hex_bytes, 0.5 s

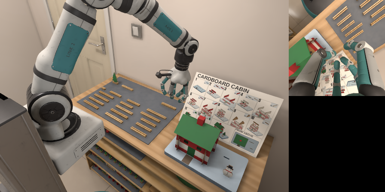R 137 526 731, -12 99 4, 61 4 79, 20, tips 0 -16 147, 41 -13 147, 11 15 146, -11 15 146, -41 -13 147. Base. Camera 1577, -1 59 81, 100 1 0

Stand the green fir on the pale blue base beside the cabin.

E5A9E19B77D68527F7E01800800800800800800800800800800800800800800800800800800
